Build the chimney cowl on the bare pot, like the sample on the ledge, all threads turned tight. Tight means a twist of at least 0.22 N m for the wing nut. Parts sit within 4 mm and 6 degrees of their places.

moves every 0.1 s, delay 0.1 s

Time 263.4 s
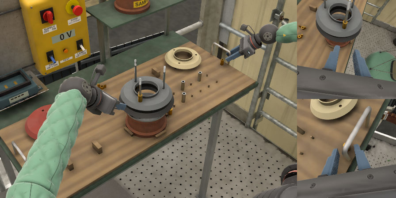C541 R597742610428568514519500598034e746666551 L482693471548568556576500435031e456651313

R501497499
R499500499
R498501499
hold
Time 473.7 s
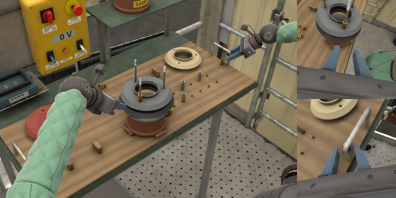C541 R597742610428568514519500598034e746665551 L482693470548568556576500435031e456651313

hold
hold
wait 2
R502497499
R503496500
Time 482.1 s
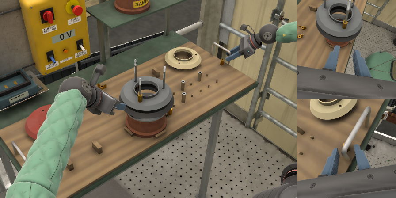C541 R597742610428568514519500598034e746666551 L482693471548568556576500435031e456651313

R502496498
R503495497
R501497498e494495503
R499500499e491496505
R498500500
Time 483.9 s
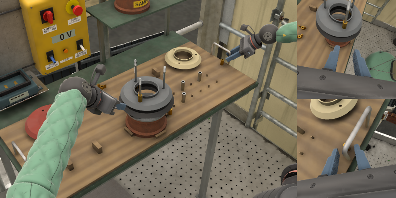C541 R597742610428568514519500598034e745665551 L482693470548568556576500435031e456651313

R503495499
R501497499
R499500499
R498501499
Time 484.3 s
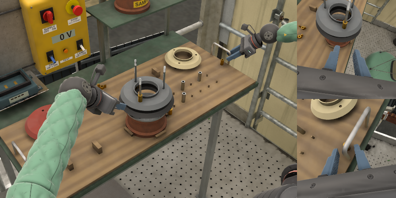C541 R597742610428568514519500598034e746665550 L482693470548568556576500435031e456651313

hold
hold
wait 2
R502497499
R503496498
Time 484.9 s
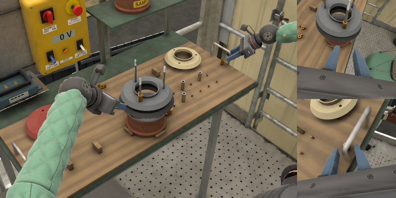C541 R597742610428568514519500598034e745665551 L482693470548568556576500435031e456651313

R501497498
R498500499
hold
hold
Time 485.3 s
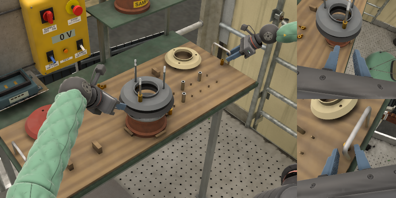C541 R597742610428568514519500598034e746665551 L482693470548568556576500435031e456651313

hold
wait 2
R502497499
R503496498
R501497499
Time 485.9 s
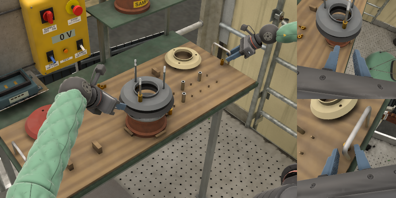C541 R597742610428568514519500598034e746665551 L482693471548568556576500435031e456651313

R498500499
hold
hold
hold
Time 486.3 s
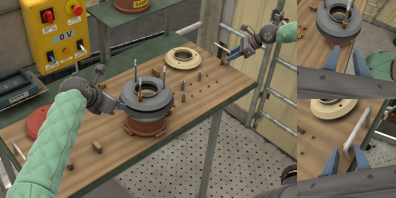C541 R597742610428568514519500598034e746665551 L482693470548568556576500435031e456651313

R500498499
hold
R502497499
R503495499
R501497499
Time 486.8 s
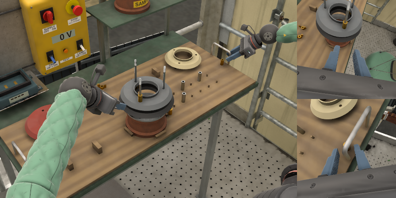C541 R597742610428568514519500598034e746665551 L482693471548568556576500435031e456651313

R498500499
R498501499
hold
hold
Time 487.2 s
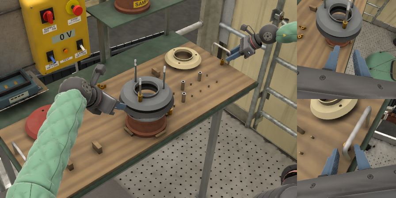C541 R597742610428568514519500598034e746665551 L482693471548568556576500435031e456651313

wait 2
R502496499
R503495499
R501498499
R498501499
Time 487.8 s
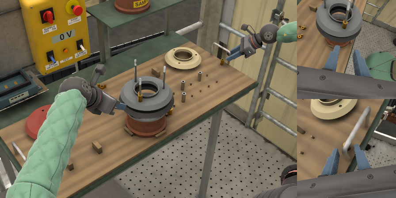C541 R597742610428568514519500598034e746665550 L482693471548568556576500435031e456651313

hold
R499499499
hold
hold
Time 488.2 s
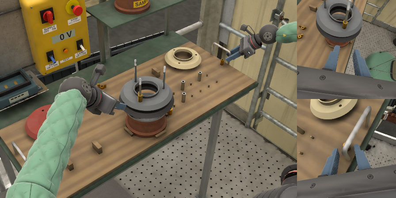C541 R597742610428568514519500598034e746665551 L482693471548568556576500435031e456651313

R502496499
R503495498
R501497498
R498500499
hold
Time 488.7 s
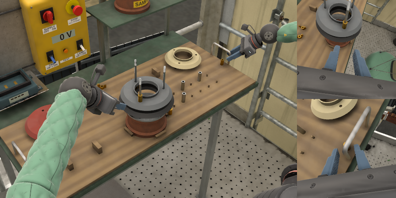C541 R598741610428568514519500598034e746665550 L482693471548568556576500435031e456651313

hold
hold
R500498499
hold
R502497499
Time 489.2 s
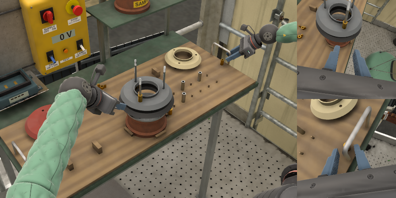C541 R597742610428568514519500598034e746665551 L482693470548568556576500435031e456651313

R503496499
R501497499
R498500499
hold
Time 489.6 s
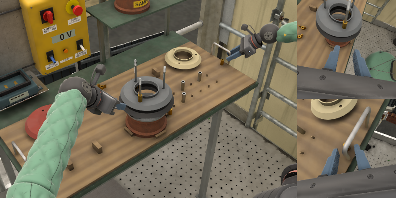C541 R597742610428568514519500598034e746665550 L482693470548568556576500435031e456651313

hold
hold
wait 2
R502497499
R503496499
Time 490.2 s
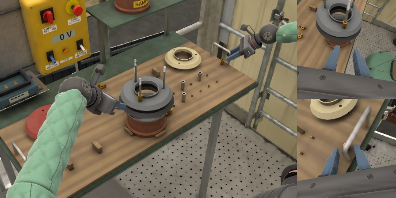C541 R597742610428568514519500598034e746665551 L482693470548568556576500435031e456651313

R501498499
R498500499
hold
hold
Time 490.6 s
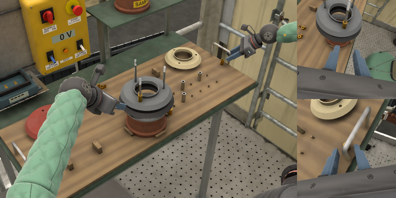C541 R597742610428568514519500598034e746665551 L482693470548568556576500435031e456651313

hold
hold
R502497499
R503496499
R501498499
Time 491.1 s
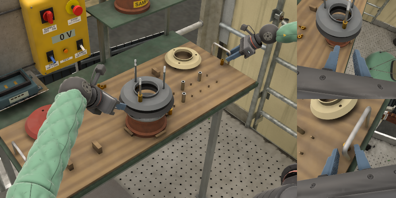C541 R597742610428568514519500598034e746666551 L482693471548568556576500435031e456651313

R498500499
hold
R499499500
hold
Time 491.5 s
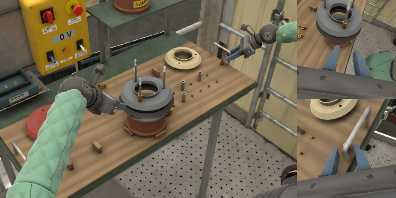C541 R597742610428568514519500598034e746666551 L482693471548568556576500435031e456651313

hold
R502497498
R504496498
R502497498
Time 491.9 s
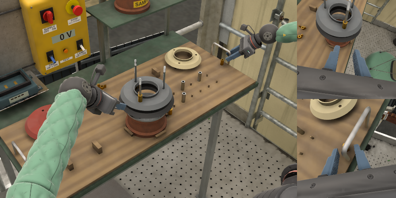C541 R597742610428568514519500598034e746666551 L482693471548568556576500435031e456651313

R498500499
hold
hold
hold
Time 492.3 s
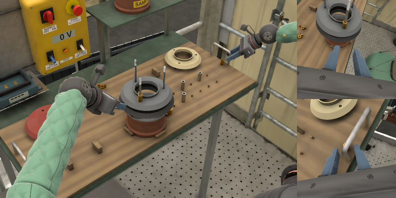C541 R597742610428568514519500598034e746666551 L482693470548568556576500435031e456651313

hold
hold
R502497498
R503496498
R501497498
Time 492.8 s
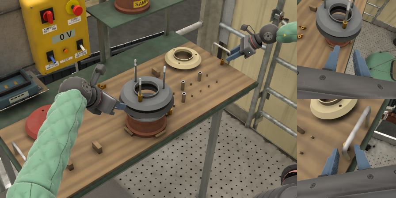C541 R597742610428568514519500598034e746666551 L482693471548568556576500435031e456651313

R498500499
hold
hold
hold
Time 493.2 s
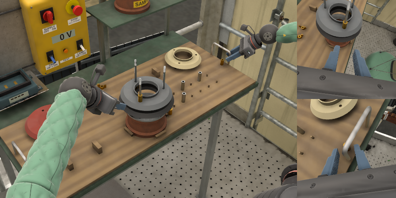C541 R597742610428568514519500598034e746666551 L482693471548568556576500435031e456651313

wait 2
R502497498
R503496498e496495502
R501497499e495496503
R497499499
